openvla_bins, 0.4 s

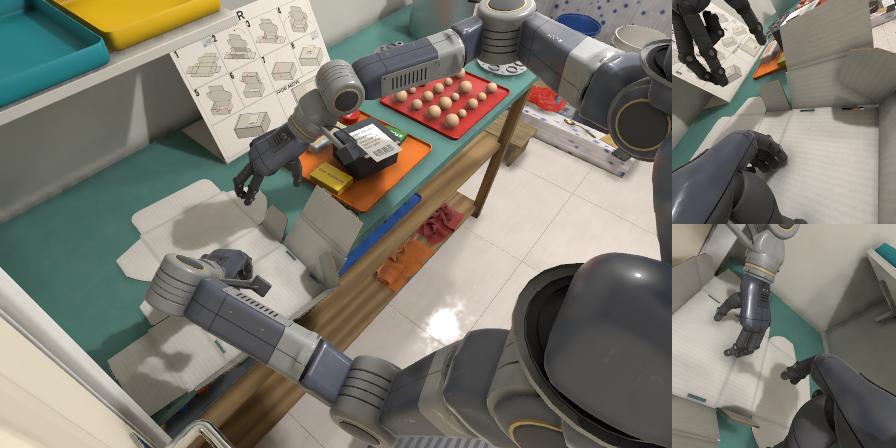R -121 -67 829, -16 51 84, -88 30 -36, 89, tips 15 -5 124, 23 98 127, 6 101 125, -10 40 65, -22 39 60. L -178 127 813, 4 64 77, -9 77 -64, 70, tips 14 -4 125, 21 -89 125, 3 -88 125, -12 -89 122, -27 -89 109. Base. Camera 1544, 2 -65 -76

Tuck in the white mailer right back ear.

123 144 155 128 128 128 145 129 138 128 128 118 129 128 118 128 128 128 128 128 128 128 152 123 114 131 97 135 55 131 94 123 127 145 127 129 142 126 128 133 128 128 134 129 128 128 128
